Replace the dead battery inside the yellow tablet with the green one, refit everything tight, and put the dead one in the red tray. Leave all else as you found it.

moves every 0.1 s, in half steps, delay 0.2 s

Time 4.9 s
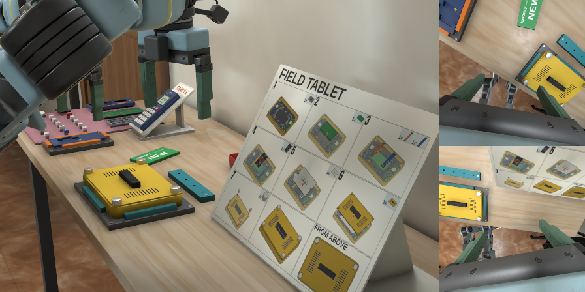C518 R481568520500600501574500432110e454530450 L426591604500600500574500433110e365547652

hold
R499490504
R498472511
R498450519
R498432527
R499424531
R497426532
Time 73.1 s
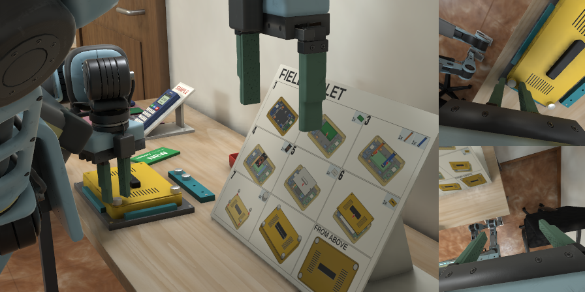C518 R513543421500600500544500410110e461512370 L451615545500600500569500573028e418575614

hold
hold
L500500500498500500481
hold
hold
hold
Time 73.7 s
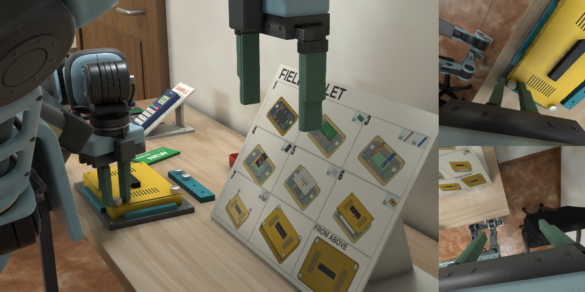C518 R513543421500600500544500410110e461512370 L451617545500600500569500573026e417576614

hold
hold
L500500500500454500500
L500500500502406500500
L500500500502388500500e502490500
L500500500500388500500
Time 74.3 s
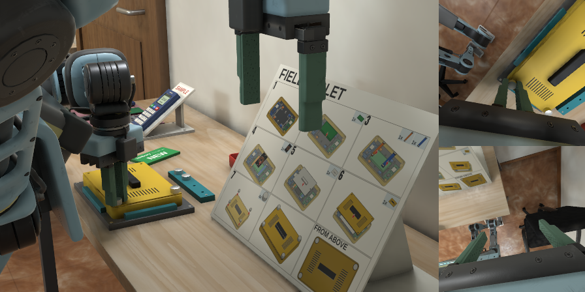C518 R513543421500600500544500410110e461512370 L451617545500600500550501586016e417576614

L500500500500388500500
L500500500500386500500
L500500500502386500500e500490502
L500500500502388500500
L500500500500388500500
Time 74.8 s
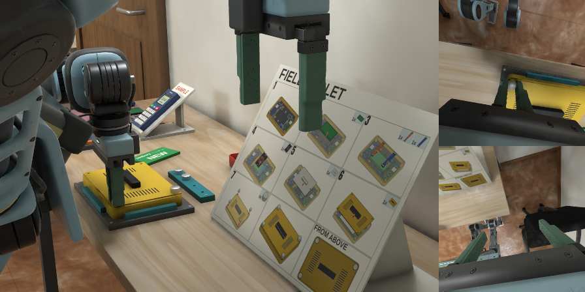C518 R513543421500600500544500410110e461512370 L451617546500600500450500587016e417575614

L500500500500386500500
L500500500500386500500e501492498
L500500500502386500500
L500500500502386500500
L500500500500388500500
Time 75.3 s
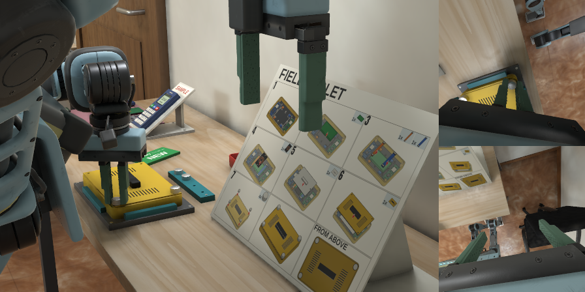C518 R513543421500600500544500410110e461512371 L451617546500600500400500501016e417574614

L500500500500388500500e498490500
L500500500500386500500
L500500498500386500500
L500500498500386500500
L500500498500388500500e500492500
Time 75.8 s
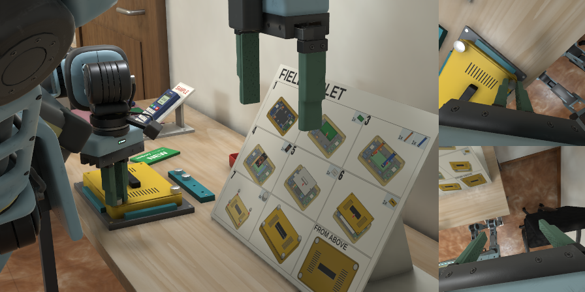C518 R513543421500600500544500410110e461512370 L451617546500600500450500414016e417572614

L500500498502388500500
L500500500502386500500
L500500498500386500500
L500500498500388500500e497488503
L500500498500388500500
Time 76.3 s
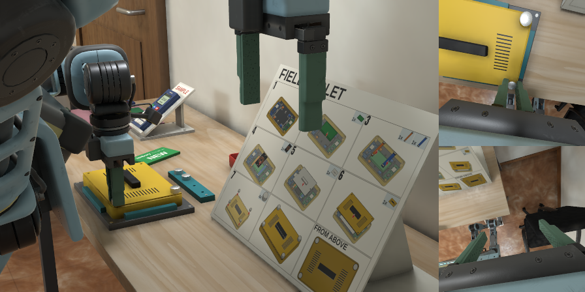C518 R513543421500600500544500410110e461512370 L451617546500600500550500413016e417571614

L500500498500386500500
L500500498500394500510
L500502498500434500509
L500502500500476500500
hold
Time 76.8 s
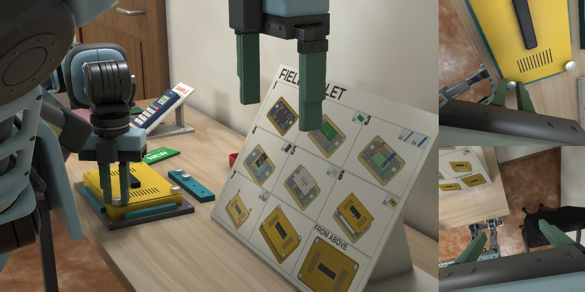C518 R513543421500600500544500410110e461512370 L451617545500600500600500496025e417569614

L500498500500508500500
L500498500500546500500
L500500500500586500500e502502500
L500500500500606500500
L500500500500610500500
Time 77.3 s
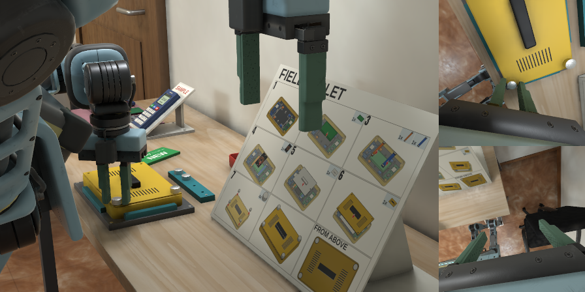C518 R513543421500600500544500410110e461512370 L451617545499600500597501475025e417569614

L500500500500610500500e499500502
L500500500500610500500
L500500500500610500500
L500500500498610500500
L500500500500610500500
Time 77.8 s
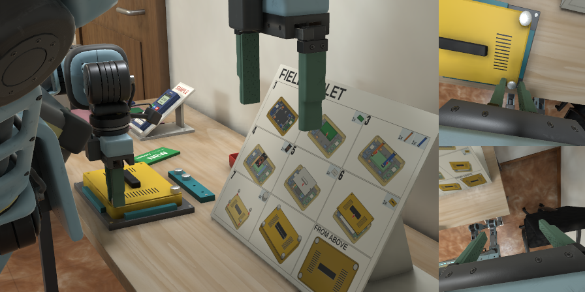C518 R513543421500600500544500410110e461512370 L451617545500600500530500405025e417570614

L500500500500610500500e499502502
L500500500500610500500
L500500502500610500500
L500500500500610500500
L500500500500610500500e500502500
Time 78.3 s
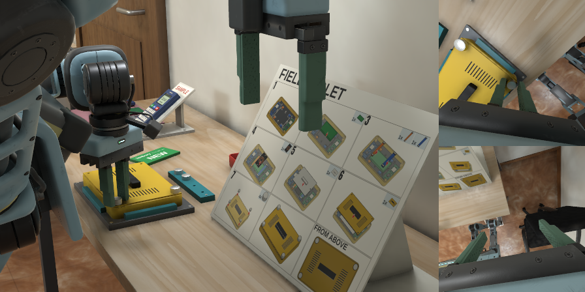C518 R513543421500600500544500410110e461512370 L451617545500600500435500424025e417572614

L500500500500612500500
L500500500500612500500
L500500500500610500500
L500500500500610500500e503502497
L500502500500610500500
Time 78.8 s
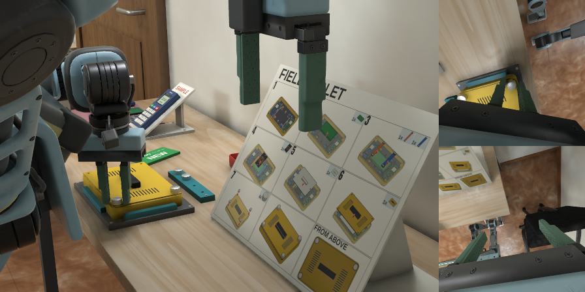C518 R513543421500600500544500410110e461512370 L451617545500600500401500517025e417574614

L500500500500610500500
L500500500500610500500
L500500500500610500500e500500500
L500500500500610500500
L500500500500604500500
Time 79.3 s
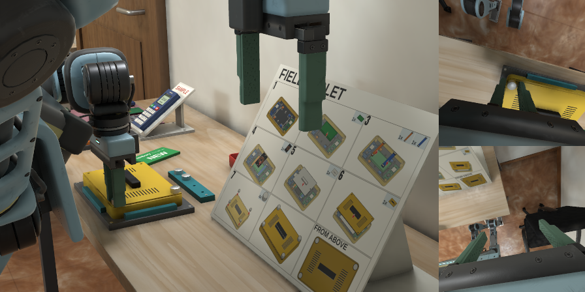C518 R513543421500600500544500410110e461512371 L451617545500600500463500593025e417575614

L500500500500566500500
hold
hold
L500500500500500500484
hold
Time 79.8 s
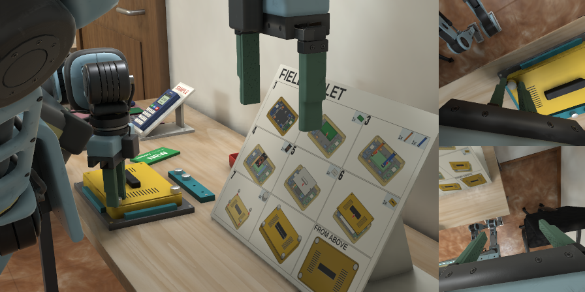C518 R513543421500600500544500410110e461512371 L451617545500600500521500598025e417576614

hold
hold
L500500500500492500500
L500500500500454500500
L500500500500414500500e500492500
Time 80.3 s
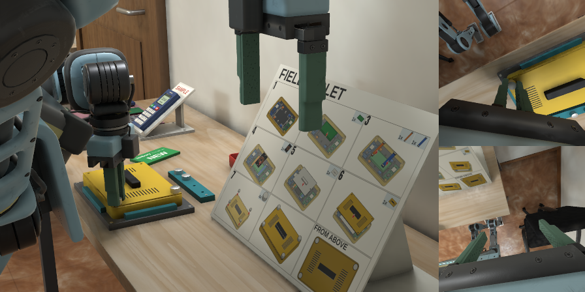C518 R513543421500600500544500410110e461512371 L451617546500600500521500598016e417576614

L500500500500394500500
L500500500500390500500
L500500500500390500500
L500500500500390500500e498492500
L500500500500390500500
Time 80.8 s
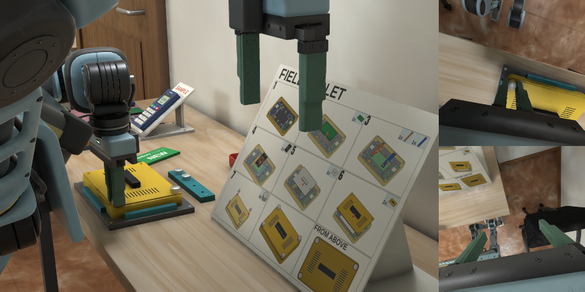C518 R513543421500600500544500410110e461512371 L451617545500600500442500582016e417575614

L500500500500388500500
L500500500502388500500e500492502
L500500500502390500500
L500500500500390500500
L500500500500390500500
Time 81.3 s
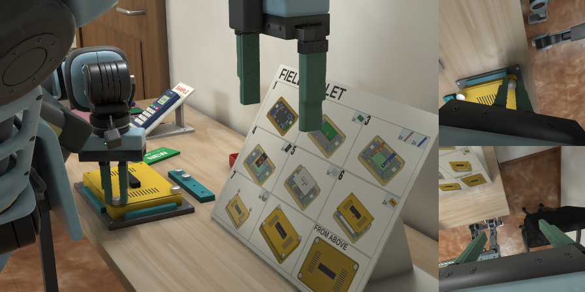C518 R513543421500600500544500410110e461512370 L451617545500600500400500493016e417573614

L500500500500390500500e500492500
L500500500502390500500
L500500500502388500500
L500502500500390500500
L500502498500390498500e495490503
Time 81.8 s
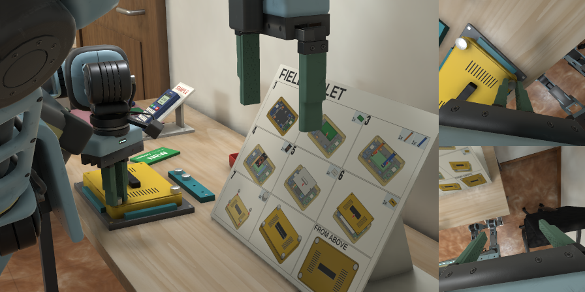C518 R513543421500600500544500410110e461512371 L451616545500600500454500411016e417572614

L498502499500390500500
L498502499500390500500
L498502499500390500500
L500502498500388500500
L500502498500390500500e500490500
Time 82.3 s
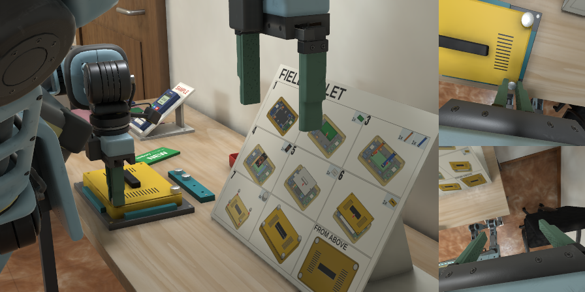C518 R513543421500600500544500410110e461512370 L451616546500600500551500414016e417570614

L500502498500390500500
L500502498500398500510
L500502498500434500509
hold
L500500500500496500500
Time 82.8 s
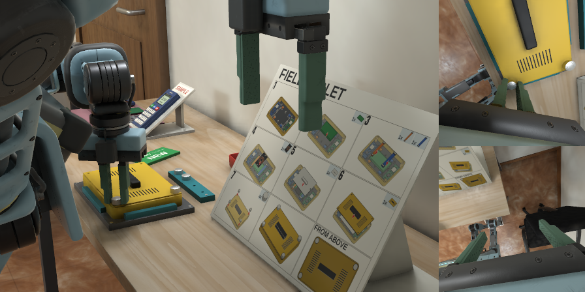C518 R513543421500600500544500410110e461512370 L451617545500600500600500496026e417569614

hold
hold
L500500500500546500500
L500500500500592500500e499500502
L500500500500610500500
L500500500500610500500
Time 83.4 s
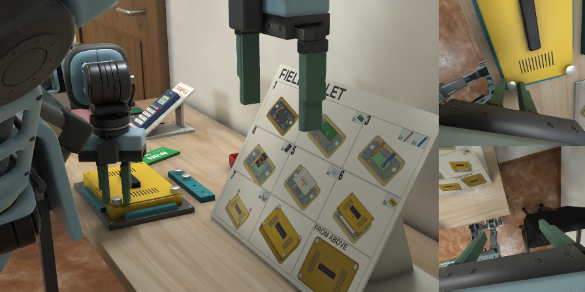C518 R513543421500600500544500410110e461512370 L451617545500600500599500486025e417569614

L500500500500610500500
L500500500500610500500
L500500500500610500500e500502500
L500500500500610502500
L500500500500610502500
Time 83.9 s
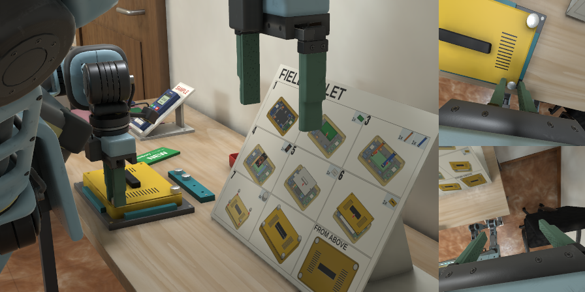C518 R513543421500600500544500410110e461512370 L451617545500600500540500408025e417571614

L500500500500610500500
L500500500500610500500e499502502
L500500500500610500500
L500500500500610500500
L500500500500610500500
